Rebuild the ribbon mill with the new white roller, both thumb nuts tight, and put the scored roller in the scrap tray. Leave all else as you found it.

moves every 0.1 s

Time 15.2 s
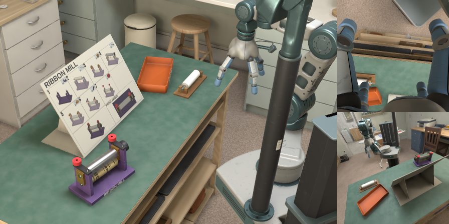C536 R572718607500600500410500457160t500407658i593500658m500593658r407500658e626655558

hold
B502500505
B508500519
B515500537
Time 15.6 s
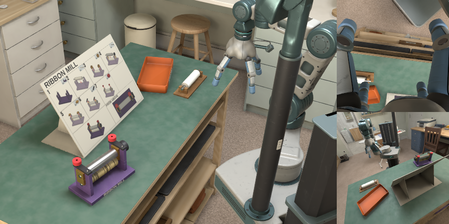C536 R568718608500600500411500454160t500407658i593500658m500593658r407500658e624655560

R498501501 B520501553
B524501562
B525502563
B523501557
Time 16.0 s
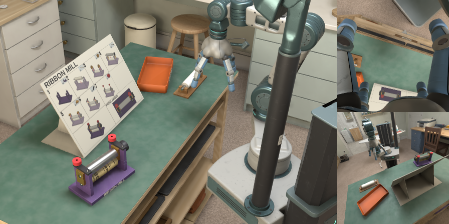C536 R546718608500600500421500438160t500407658i593500658m500593658r407500658e611655571

B519501546
B513501531
B506500514
R502499500
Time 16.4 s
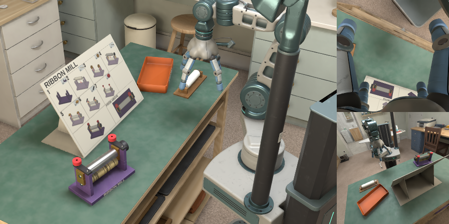C536 R537718607500600500426500432160t500407658i593500658m500593658r407500658e603655577

R502499500
hold
hold
hold
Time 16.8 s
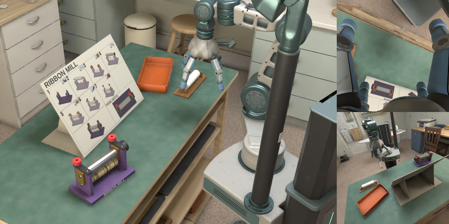C536 R538718607500600500426500433160t500407658i593500658m500593658r407500658e603655576

R491501493500507500500t500504500i496500500m500496500r504500500
R481503485500515500500t500512500i488500500m500488500r512500500
R471504476500525500500t500512500
R464505471500533500500t500511499i489500499m500489499r511500499
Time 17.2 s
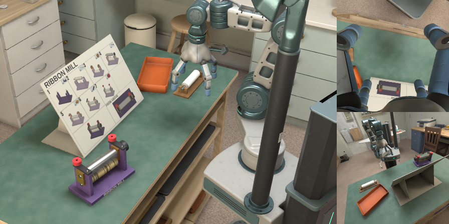C536 R529719600500600500410500456144t500419658i582500658m500582658r418500658e599655578

R460505468500539500500t500511499i490500499m500490499r510500499
R459505468500543500500t500512500i489500500m500489500r511500500
R459505468500546501500t500513500i488500500m500488500r512500500
R459506468499548501500t500513500i488500500m500488500r512500500
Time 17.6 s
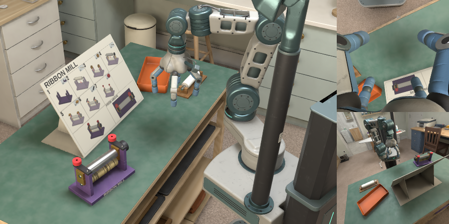C536 R512722586501600501402500519116t500434657i569500658m500569658r431500658e585654579

R459506467499549501500t500505500i488500500m500488500r512500500
R460505467500550501500t500505500i495500500m500495500r505500500
R459505467500550501500t500504500i495500500m500495500r505500500
R459506468500550501500t500505500i494500500m500494500r506500500
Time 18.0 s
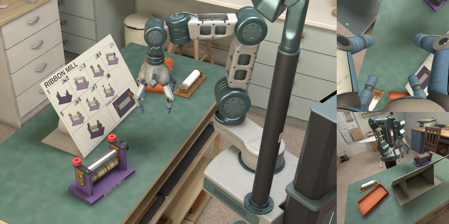C536 R495724571501600501440500580100t500441657i561500657m500561657r439500657e568653575

R459506468500549501500t500513499i480500498m500480498r520500498
R459505467500548501500t500504500i494500500m500494500r506500500e459500486
R460505467499547501500t500497500i503500500m500503500r497500500
R460506468499544501500
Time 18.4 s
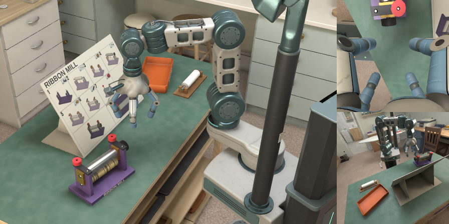C536 R478726557501600500506500600090t500445657i554500657m500554657r446500657e550653568

R460506469500540501500i506500500m500506500r494500500
R463505471500536501500
R471504477500527501500
R479502484500518501500
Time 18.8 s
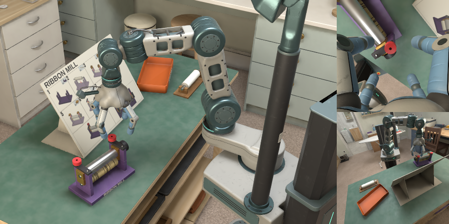C536 R464729545501600500550500586096t500443657i557500657m500557657r443500657e535654559

R489501491500509501500
hold
hold
hold
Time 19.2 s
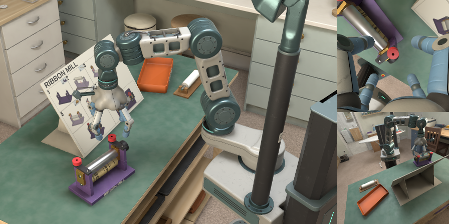C536 R462729544500600500555500584096t500443657i557500657m500557657r443500657e532655557

hold
hold
R500507501500502500500t500512500i488500500m500488500r512500500
R500515501500504500500
R501518501500504500500t500512500i488500500m500488500r512500500
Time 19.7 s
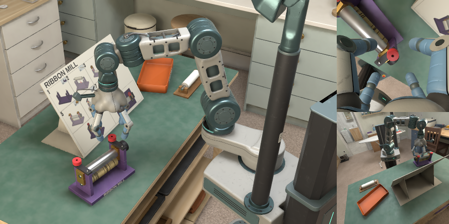C536 R462732544500600500557500582079t500451657i550500657m500550657r450500657e532655558

R501517500500503500500t500512500i488500500m500488500r512500500
R500515500t500512500i488500500m500488500r512500500
R500512500t500512500i488500500m500488500r512500500
R501506500t500512500i488500500m500488500r512500500
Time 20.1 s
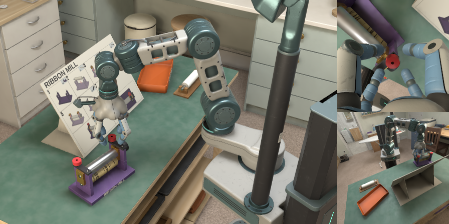C536 R462738544501600500559500581051t500466657i536500657m500536657r464500657e531655557

R501502500t500512500i488500500m500488500r512500500
Rt500512500i488500500m500488500r512500500
Rt500505500i488500500m500488500r512500500
Rt500501500i495500500m500495500r505500500
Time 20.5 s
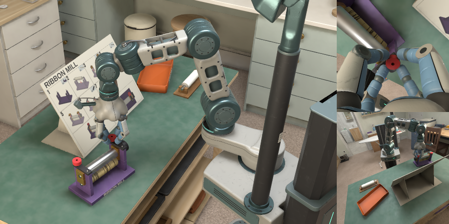C536 R462739544500600500559500581025t500478658i523500658m500523658r478500658e531655557

R500499501t500502500i499500500m500499500r501500500
Rt500509497i490500495m500490495r510500495
R500500500500498500500t500515493i479500489m500480489r521500489
R500500500500487500500t500519489i473500484m500473484r527500484
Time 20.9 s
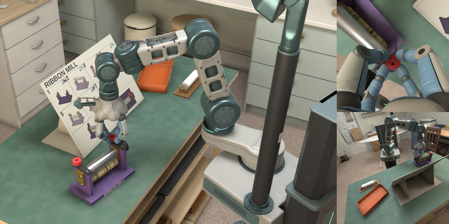C536 R462739544500600500558500581023t500479658i521500657m500521657r479500657e531656557

R500499501500473501500t500518490
R500499501500458501500
R500498501500449500500
R500498501500445500500
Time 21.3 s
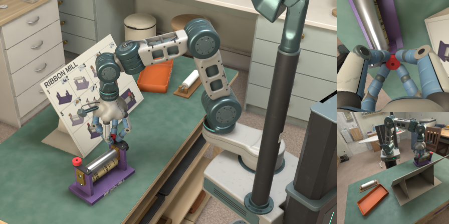C536 R462739544500600500506500600021t500480657i520500657m500520657r480500657e531656559

R500498501500444500500
R500498501500444500500
R500498501500444500500
R500498501500444500500
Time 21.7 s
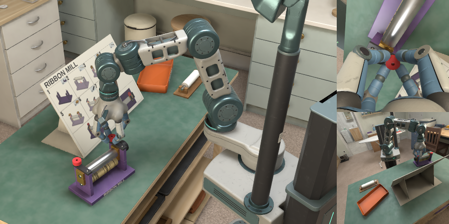C536 R462739544500600500431500572021t500480657i520500657m500520657r480500657e531656560

R500498501500444500500
R500498500500444500500
R500498501500444500500
R500498501500444500500
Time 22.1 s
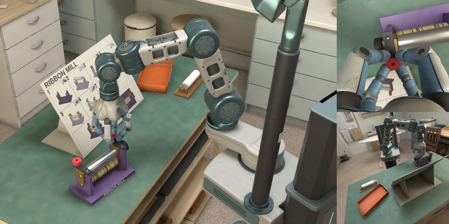C536 R462739544500600500400500498021t500480657i520500657m500520657r480500657e530657561

R500498500500444500500
R500498500500444500500
R500498500500444500500
R500498500500444500500
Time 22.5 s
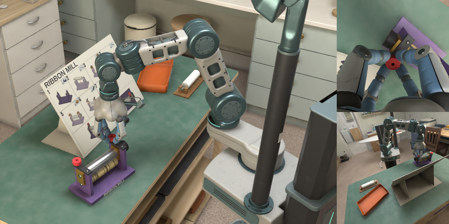C536 R462739544500600500434500425021t500480657i520500657m500520657r480500657e530658562

R500498500500444500500
R500498500500444500500
R500498500500444500500
R500499500500444500500
